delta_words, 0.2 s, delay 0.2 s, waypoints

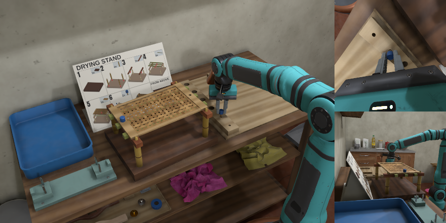R 197 903 1148, 0 100 0, -100 0 5, 18. Base. Camera 975, -2 62 79, 100 4 0

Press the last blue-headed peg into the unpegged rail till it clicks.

R left 20 up 90 tipaway 0 close 18 B500500500
